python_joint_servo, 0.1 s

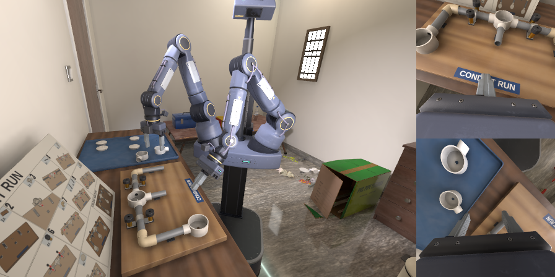R joints 22 3 -10 126 -24 43 -6, 283 -380 106, 0 1 -100, 17 98 1, 73. L joints -63 64 -33 114 -26 -25 34, 443 -130 35, 51 -47 -72, -67 -74 1, 0. Torso joints 533. Base. Camera 1032 40 478, -91 -19 -36, -22 97 4
right.servo_j([0.383, 0.055, -0.178, 2.194, -0.417, 0.746, -0.100])
right.gripper.move(0.073)
left.servo_j([-1.107, 1.110, -0.568, 1.990, -0.454, -0.444, 0.594])
left.gripper.move(0.000)
torso.move(0.533)
base.move(0.000, 0.000, 0.000)

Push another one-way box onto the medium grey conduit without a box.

right.servo_j([0.465, -0.040, -0.265, 2.245, -0.408, 0.740, 0.002])
left.servo_j([-1.086, 1.128, -0.547, 1.985, -0.474, -0.401, 0.603])
torso.move(0.531)
